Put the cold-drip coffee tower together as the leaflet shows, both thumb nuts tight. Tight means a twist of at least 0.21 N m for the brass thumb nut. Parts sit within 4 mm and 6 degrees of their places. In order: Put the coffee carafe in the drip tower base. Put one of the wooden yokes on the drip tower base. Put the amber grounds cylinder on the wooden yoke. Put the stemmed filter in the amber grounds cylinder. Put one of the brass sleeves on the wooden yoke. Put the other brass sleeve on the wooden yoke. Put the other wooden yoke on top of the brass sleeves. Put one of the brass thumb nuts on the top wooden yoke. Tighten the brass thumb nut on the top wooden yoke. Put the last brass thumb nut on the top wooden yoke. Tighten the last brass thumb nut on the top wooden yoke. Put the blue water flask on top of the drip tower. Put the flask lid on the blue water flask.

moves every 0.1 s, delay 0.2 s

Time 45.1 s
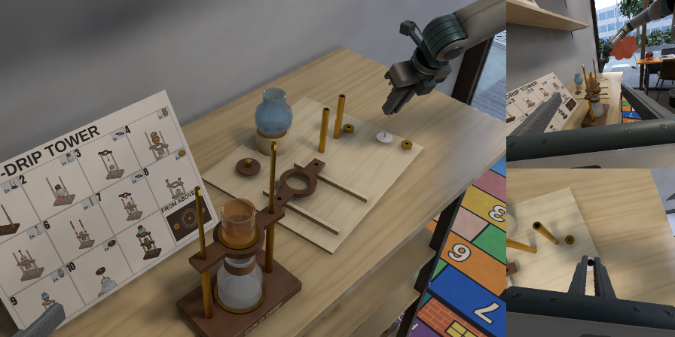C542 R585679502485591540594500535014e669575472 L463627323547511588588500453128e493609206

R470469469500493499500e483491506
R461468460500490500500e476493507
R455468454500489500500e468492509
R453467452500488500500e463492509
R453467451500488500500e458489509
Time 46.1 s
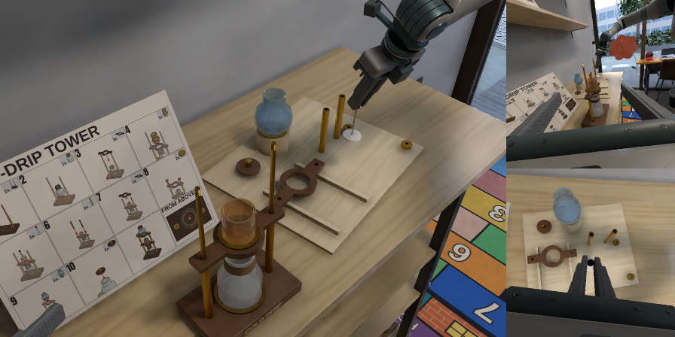C542 R557656475476590535583500556014e649568477 L463627323547510588588500453128e493609206

R453467450500487500500e443482498
R453467451499488500500e443482495
R453467450499488500500e443480493
R453467450500488500500e442479490
R453467450500488501500e442478486
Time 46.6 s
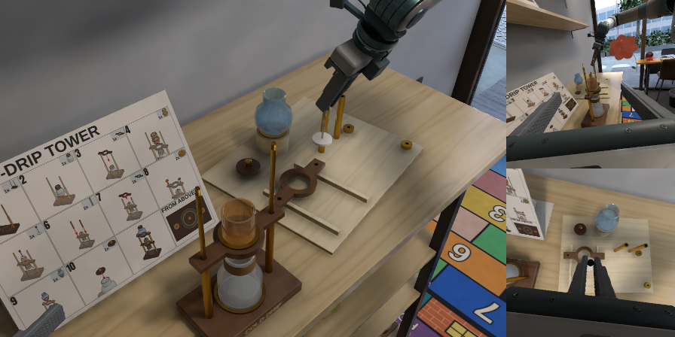C542 R537643455471590531572499570014e627561478 L462627323547510588588500453128e493609206

R454467450500488501500
R454467449500487500500
R455468448500486500500
R456469446500485500500e449481477
R458470445499484501500e452479474
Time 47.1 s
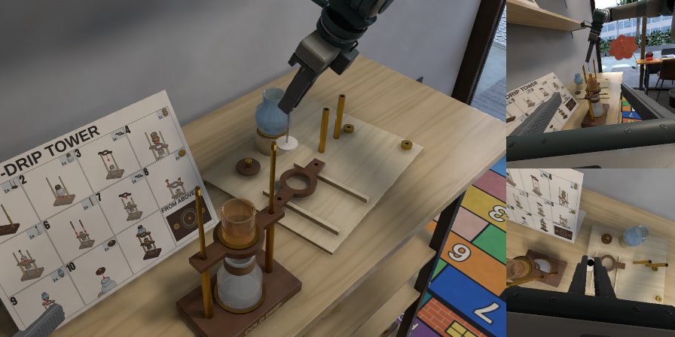C542 R517630435466591525559499581014e603552472 L462627323547510588588500453128e493609206

R461472441499486501500
R466475439500488501500
R476481434500489501500
R485488432500489501500
R494497438500490500500e462495470
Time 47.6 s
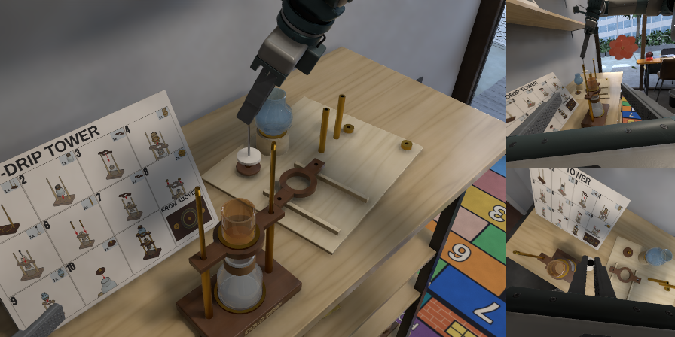C542 R498617410461591518540499592014e582544462 L462627323547510588588500453128e493609206

R499504447499491500500e469498474
R502511464e479505484
R503515480
R503512492
hold
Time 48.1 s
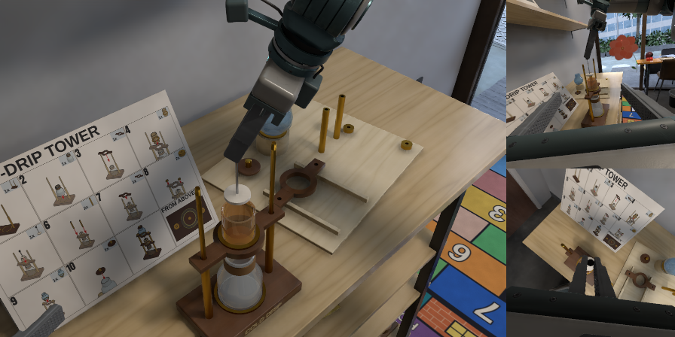C542 R495618388460591513529499596014e568542451 L462627322547510588588500453128e493609206

hold
hold
hold
R501503499
R502508499
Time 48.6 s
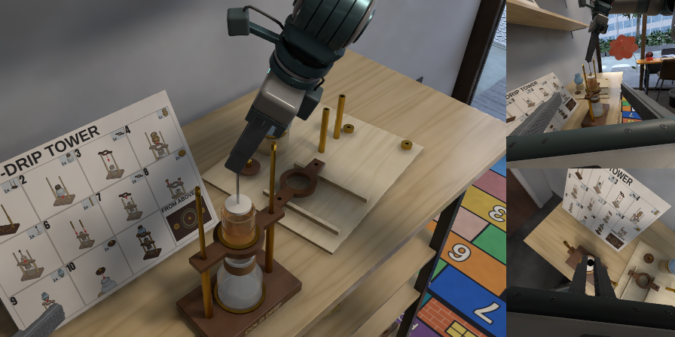C542 R495620386460591512529500596014e566545450 L462627323547510588588500453128e493609206

R502517500
R502524500
R502534500
R502541500e493527498
R501540500e493526497
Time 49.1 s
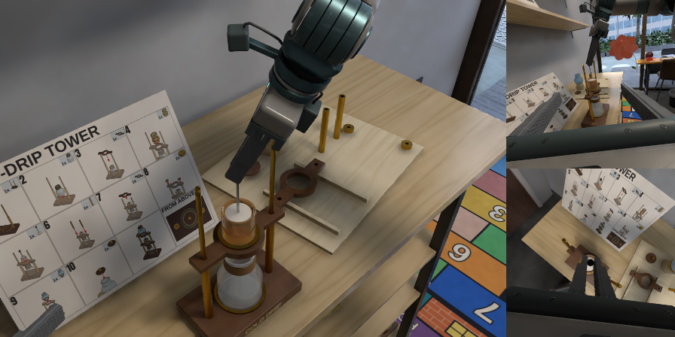C542 R495625386460591512529500596014e565548450 L462627323547510588588500453128e493609206

R501535500e494524497
R502526500
R502518500
hold
R502504500500500500514
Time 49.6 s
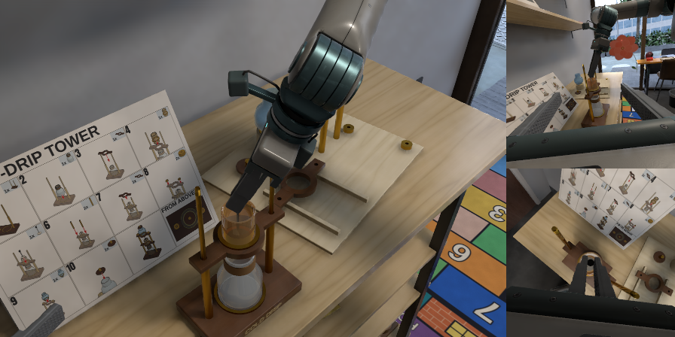C542 R495640386460591512529500596014e563558450 L462627323547510588588500453128e493609206

hold
hold
hold
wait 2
R504494500
R508488498
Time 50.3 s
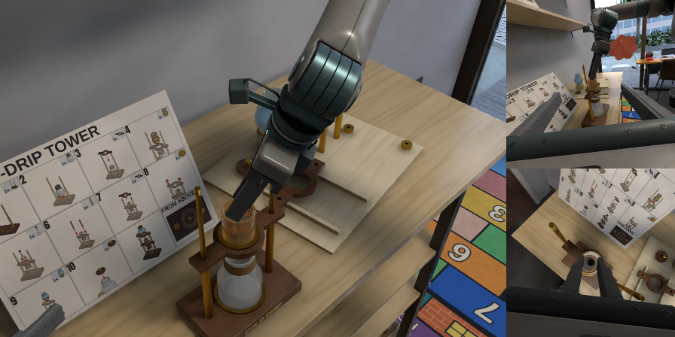C542 R495643386460591512529500596028e563560450 L462627323547510588588500453128e493609206

R516482494500501501500
R525481489501502501500
R534488484501504500500
R540498482500505500500e493499493
R542506493500506500500
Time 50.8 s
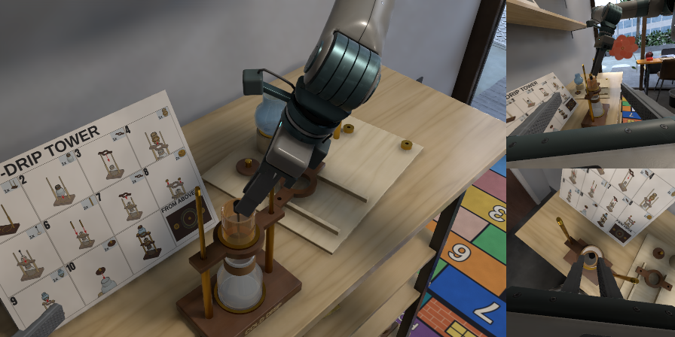C542 R500638384459590513530500595028e563557450 L462627323547510588588500453128e493609206

R541511509500506500500
R538513530500508500500
R535514547500510500512e538510533
R530514559500512500500e547508537
R526513564500512500500e553507537
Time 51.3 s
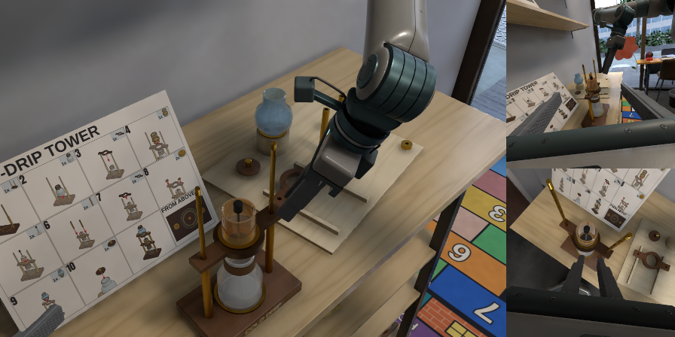C542 R516641386460590517538500592032e565559452 L462627322547510588588500453128e493609206

R523513566500511500500e556506534
R521512567500511500500e559506532
R519512568501510500500e559505529
R518511569501510500500e560505526
R518511569500509500500e560502522
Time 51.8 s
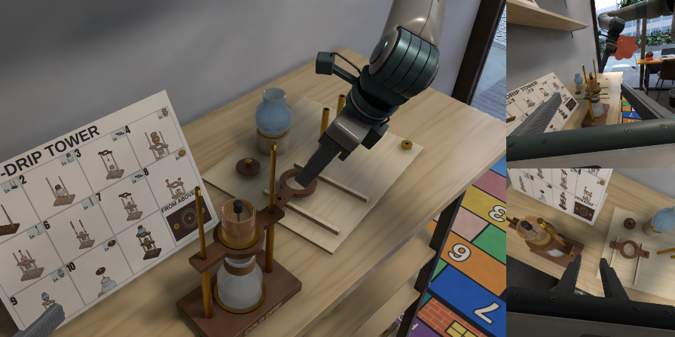C542 R525646409463590522551500586040e587562467 L462627323547510588588500453128e493609206

R518512569500509500500e559502519
R518511569500509500500e556502515
R518512568501509500500e552504512
R518511568501509501500e549502509
R518511568501509501500
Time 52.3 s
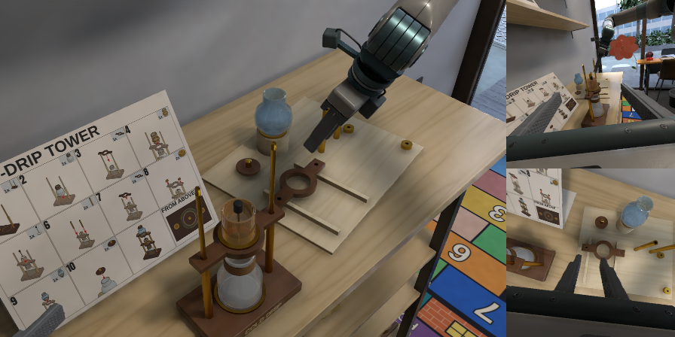C542 R532652440467590527563500578040e612563476 L462627323547510588588500453128e493609206

R518511569501509501500
R518511569500509500500
R518511569500509500500e532504502
R517511567500509501500e527503501
R516511561501508501500e520503500
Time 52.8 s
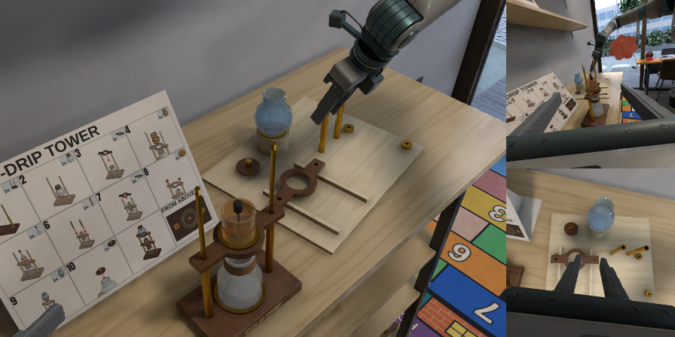C542 R539657468470590531572500569040e631565478 L463627323547510588588500453128e493609206

R514512552501507501500e514503500
R510513535501506500500e507505500
R507513521
R504510509501503500500
hold
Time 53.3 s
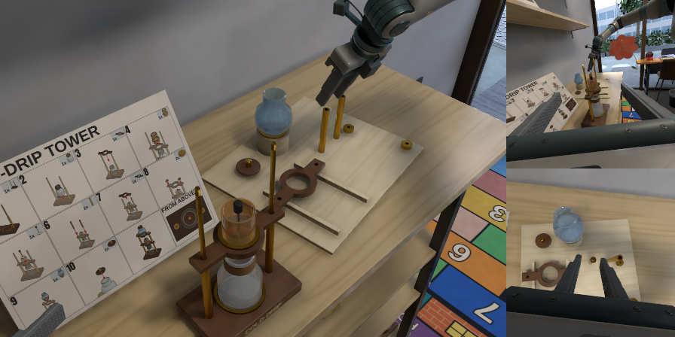C542 R545662489473590534579500561040e640566478 L463627323547511588588500453128e493609206

hold
hold
hold
R500503501
R499508502
R498517503
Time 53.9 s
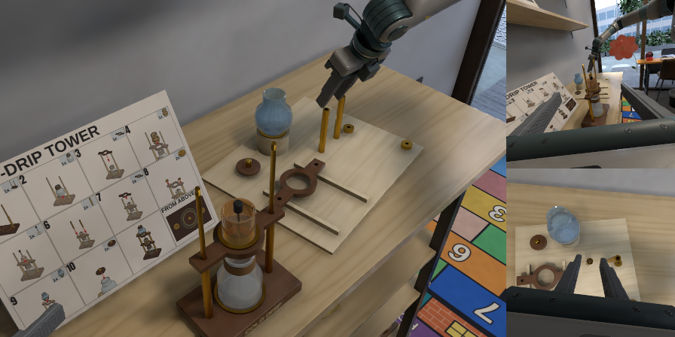C542 R545664491474590536580500559040e640568478 L463627323547510588588500453128e493609206

R497524504
R498527503
R500527501
R501522500e491511499
R501516500e492508499
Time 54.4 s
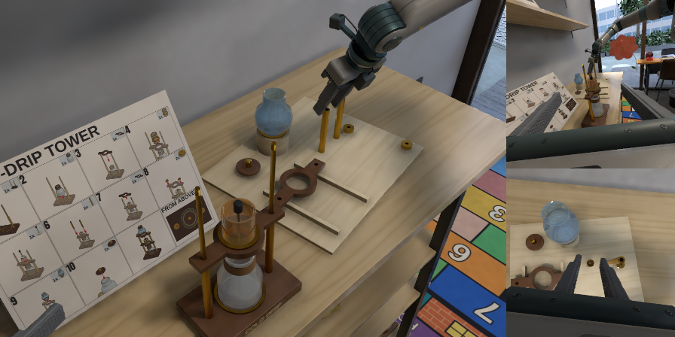C542 R544671492474590536580500559040e637572478 L462627323547510588588500453128e493609206

R501510500e496502500
Re497501500
hold
hold
hold
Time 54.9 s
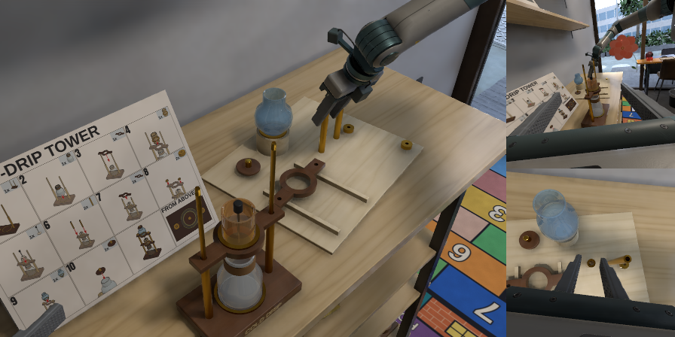C542 R544678492474590536580500560040e635575478 L463627323547510588588500453128e493609206

R501499499499500500460
hold
R501499500
hold
R501498500
R501493500
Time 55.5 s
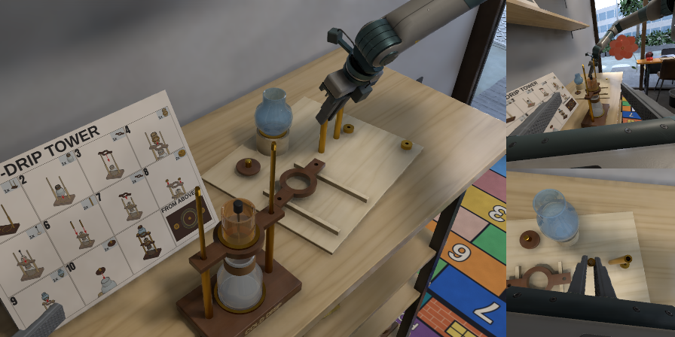C542 R544678492474590535580500560014e635574478 L462627323547510588588500453128e493609206

R501485500
R501473500
R501463499
R499456496
R496453490500498500500e503478501
R489455477500495500500e496477500
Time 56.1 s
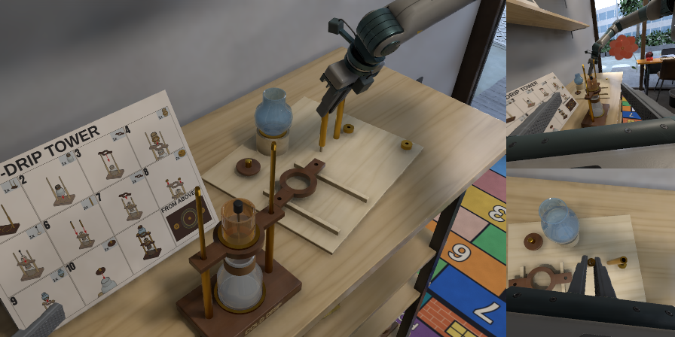C542 R544671492474590535580500560014e637571478 L462627323547510588588500453128e493609206

R482459464500492500500e488480500
R476463452500489500500e478483499
R473464446500488500500e471482498
R471465443500487500500e469482498
R471465442500487500500e467481497
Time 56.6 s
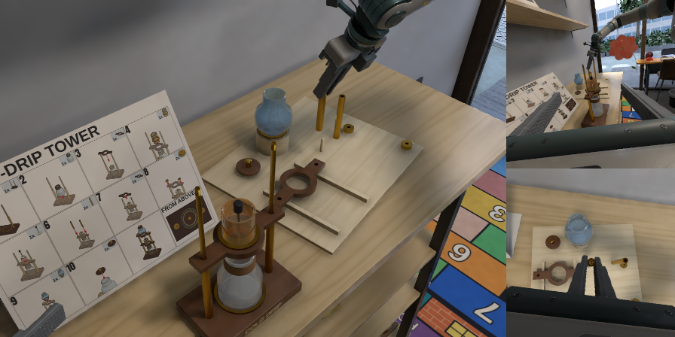C542 R539654482471590533576500565014e636563478 L463627323547510588588500453128e493609206

R471465442500487500500e463482495
R472466442500487500500e461480493
R471465442500487500500e459478491
R472465442500487500500e460477490
R472465443500488500500e457478487
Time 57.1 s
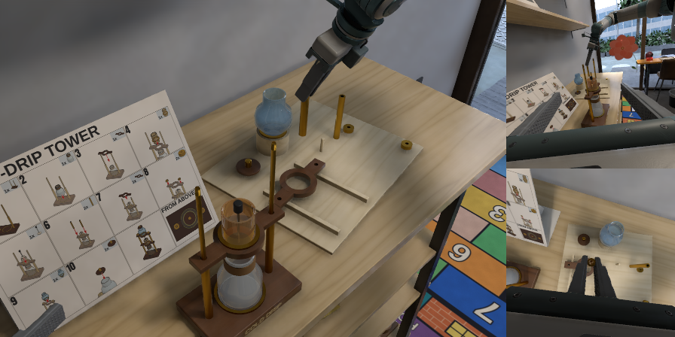C542 R526640459466590528563500578014e622555477 L462627323547510588588500453128e493609206

R472465442500488500500e458477486
R472465442499487500500e458476483
R472465442499487500500e458476481
R472465442499487500500e458476478
R472465442500487501500e458477476
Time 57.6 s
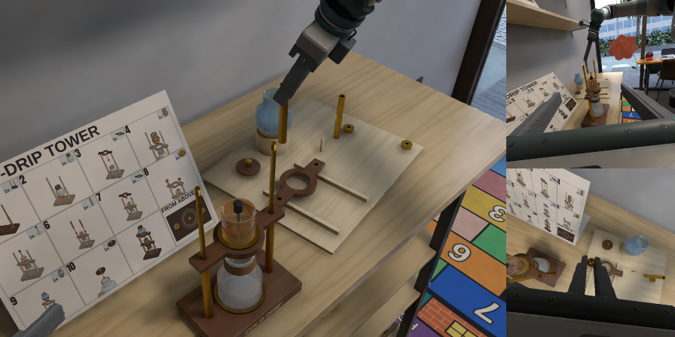C542 R513626435462590522548499588014e605546472 L462627323547510588588500453128e493609206

R472465442500487501500e459478474
R472464442500487501500e460477472
R472465442500487500500e461478471
R472465442500487500500e462479469
R472465442499487501500e463481467
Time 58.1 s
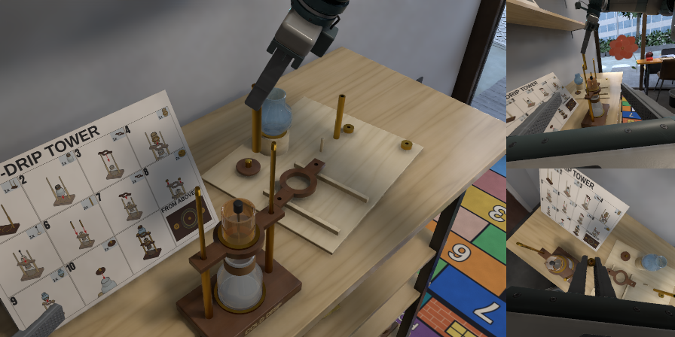C542 R502613414459590515533499594014e588535462 L462627323547510588588500453128e493609206

R473465443499487501500
R473465444500488501500
R475467446500488501500
R479475453500490500500
R484484463499491501500
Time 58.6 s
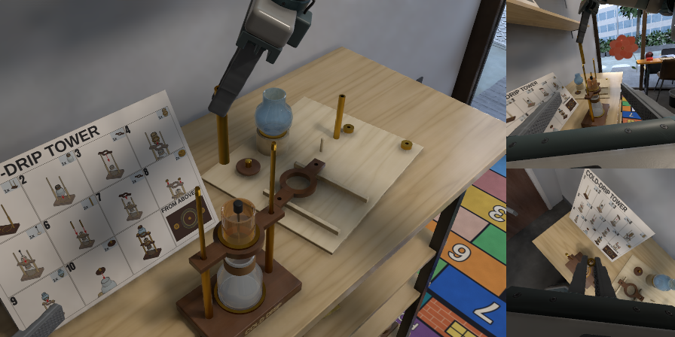C542 R489598389457590506514500599014e573527449 L462627323547510588588500453128e493609206

R490497476
R496506487
R499508495500499500500
R501506499
hold
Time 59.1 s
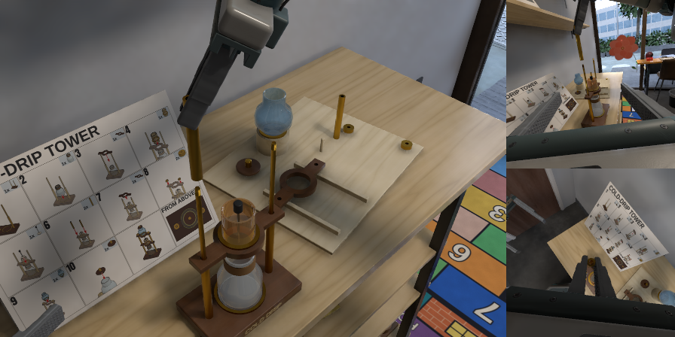C542 R481593374456590501503500600014e564525440 L462627322547510588588500453128e493609206

hold
R502500500
hold
hold
hold
hold
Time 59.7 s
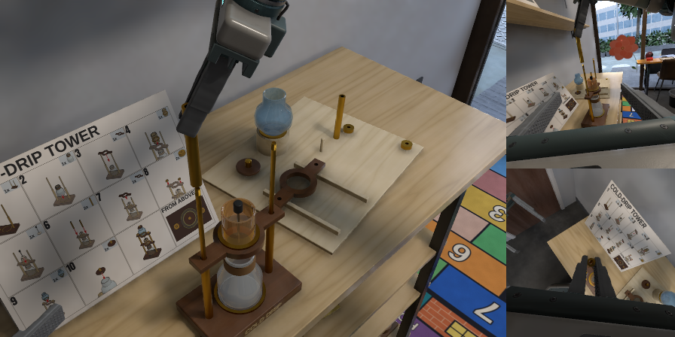C542 R481595374456590501502500600014e563526440 L462627323547510588588500453128e493609206

hold
R502502500500500501500
R503506500
R503510500
R503510500
R502509500
R502506500e498503499
R502505500e498502499
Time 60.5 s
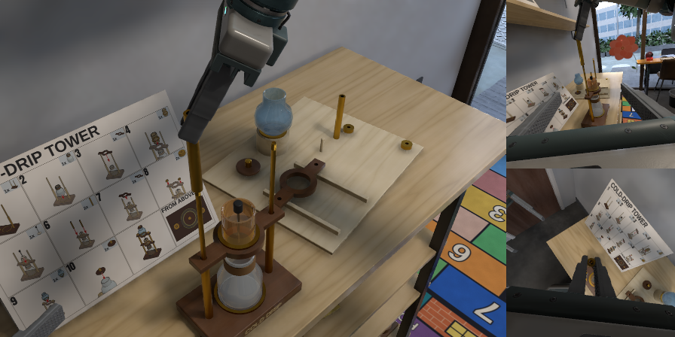C542 R481598374456590501502500600014e563528440 L462627323547510588588500453128e493609206

R502504500e498502499
R502503500e498503500
R502502500e498503500
Re499502500
hold
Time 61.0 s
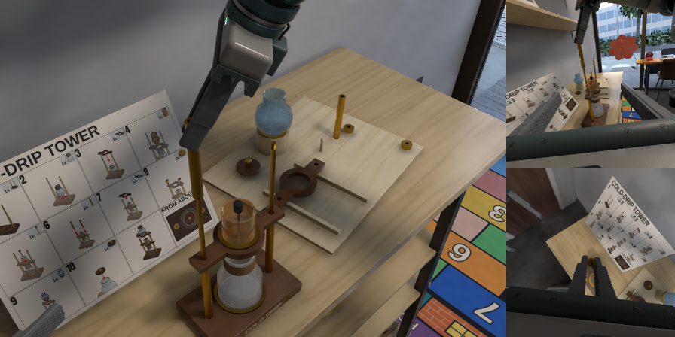C542 R481600374456590501502500600014e563529440 L462627323547510588588500453128e493609206

hold
R502499500
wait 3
R502504500
R502511500
R502523500
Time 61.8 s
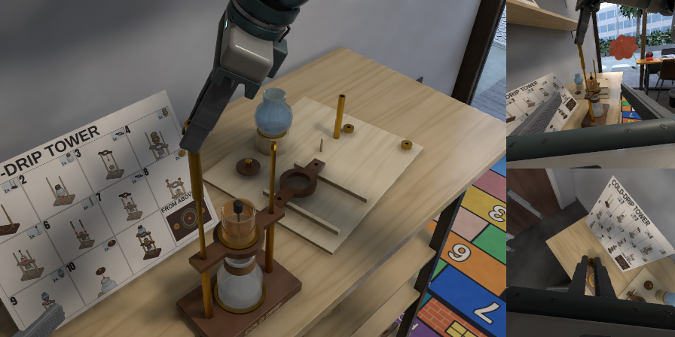C542 R481601374456590501502500600014e563529440 L462627323547510588588500453128e493609206

R502534500
R502543500
R502548500e490530502
R502549500e490531501
R502548500e491531501
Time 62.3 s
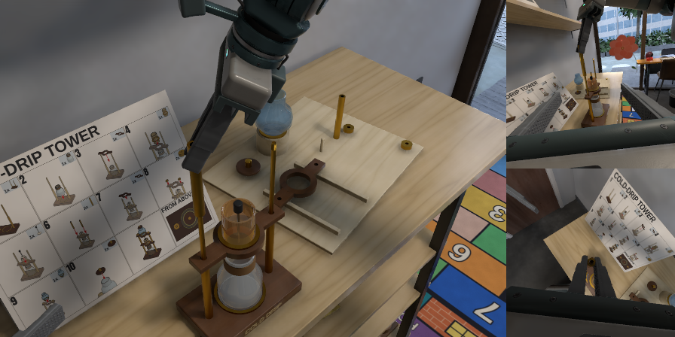C542 R481611374456590502502500600014e560535441 L462627323547510588588500453128e493609206

R502542500e492528500
R502534500e493524499
R502525500e496518501
R502517500e496513499
hold
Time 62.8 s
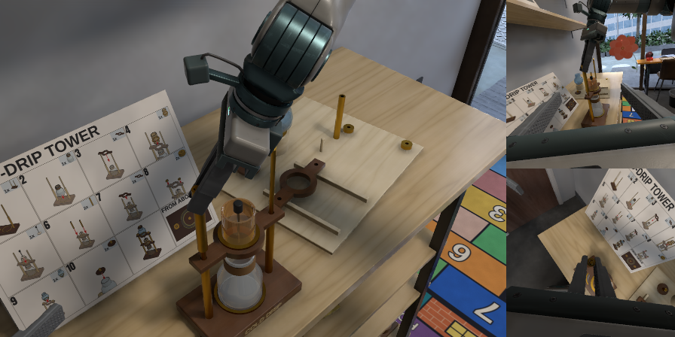C542 R481630374456590501502500600014e557547442 L462627323547510588588500453128e493609206

R502504500500500500518
hold
hold
hold
hold
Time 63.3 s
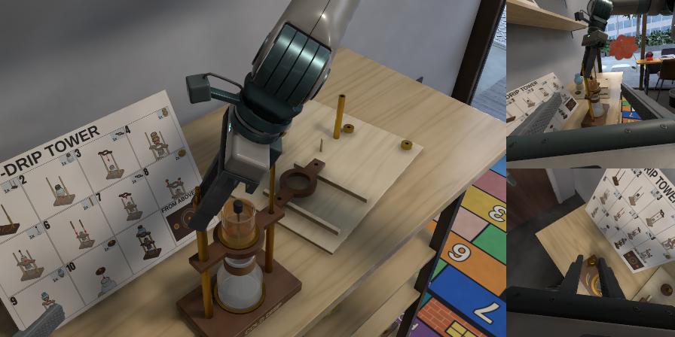C542 R482634374456590501502500600032e556550441 L462627323547510588588500453128e493609206

hold
R504493500
R509487500
R519482500500501501500
R531482501500503500500
R546491503500506500500
R557502505500509500500e512496511
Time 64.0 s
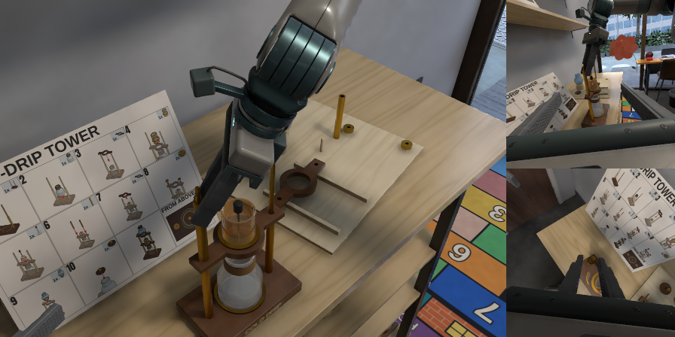C542 R484632374455590501503500600032e558548442 L462627323547510588588500453128e493609206

R564511510500511500500e514503515
R565515518500512500500e518507520
R560516531500512499500e526512527
R553516544500513499500e535513533
R545516555500514499500e543513536
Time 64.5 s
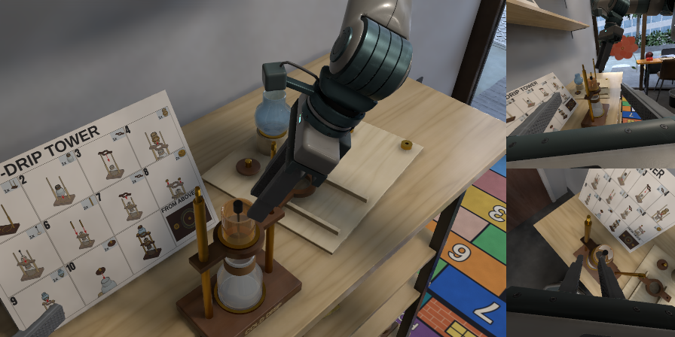C542 R505632377455589506514500599032e564547448 L462627322547510588588500453128e493609206

R539516561500515499500e549513537
R533515565500516500500e553512535
R529514567500515500500e558511534
R525513568500514500500e561510531
R523513569501513500500e561509528
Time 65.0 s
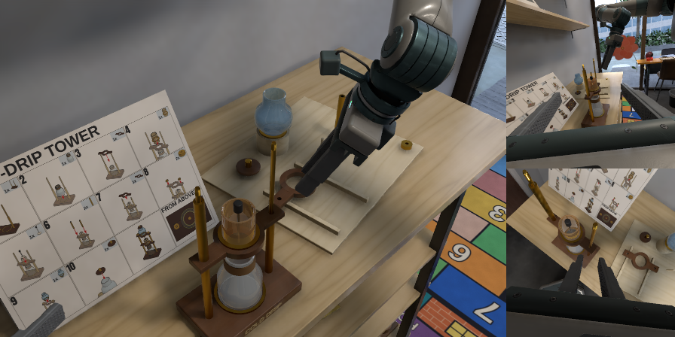C542 R523639398458589515533501594032e582552463 L462627323547510588588500453128e493609206

R521513570501513499500e562509525
R521512570500513499500e562507521
R520512571500513500500e561507517
R520512570500512500500e557505513
R520512570501512500500e553505510
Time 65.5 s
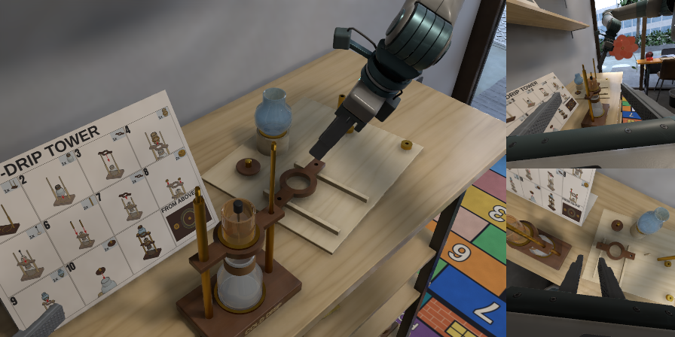C542 R531644423461590522549500587032e607556474 L462627323547510588588500453128e493609206

R520512570501512500500e549506507
R521512570501513500500e546507505
R521512570500513500500e543508503
R521513570500513500500e536508501
R521513570500514500500e530507500
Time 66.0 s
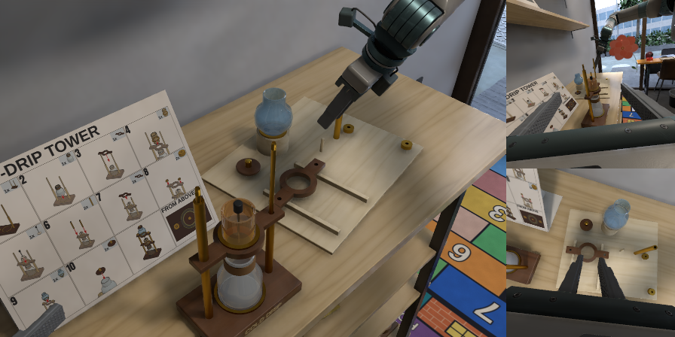C542 R539649451466590528563500577032e630558478 L462627323547510588588500453128e493609206

R521512570501515500500e525505500
R521512569501516501508e519506499
R521513567501514500500e517506500
R521513563501511500500e515507499
R519512552501507500500e512506500
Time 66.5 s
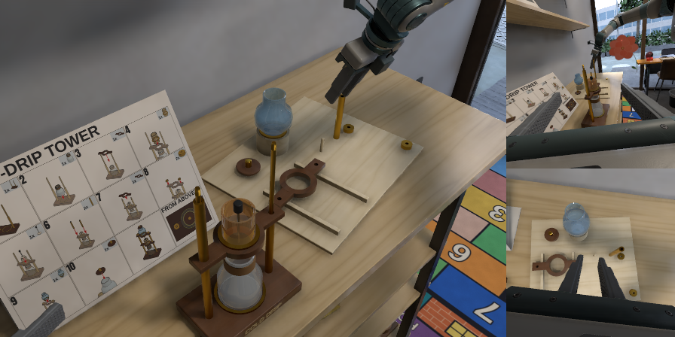C542 R548655483473590534579500562036e643561478 L462627323547511588588500453128e493609206

R517515539501505500500e509507499
R512515524501504501500e504507500
R509517513500504500500
R505511505
hold
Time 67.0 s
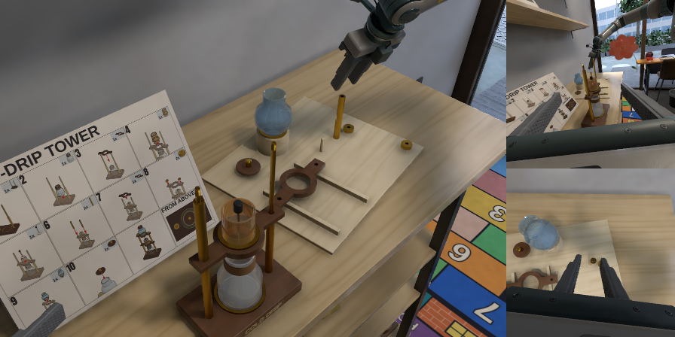C542 R555661503477590538585500553040e648563477 L463627323547511588588500453128e493609206

hold
hold
hold
R500503501
R499508502
R498516504
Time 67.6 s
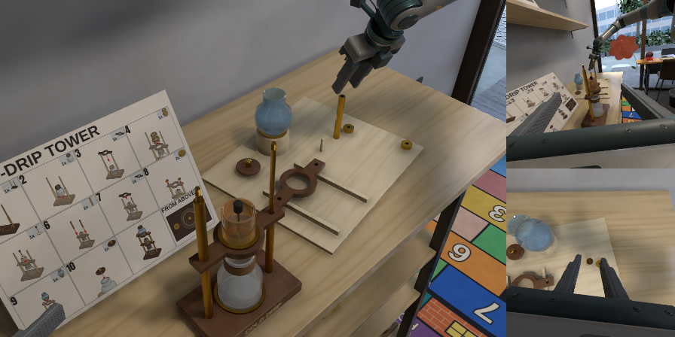C542 R556664504478590538586500550040e647565477 L463627323547510588588500453128e493609206

R498523504
R499527503
R500527501
R500522500501500501500
R501516499e492508500
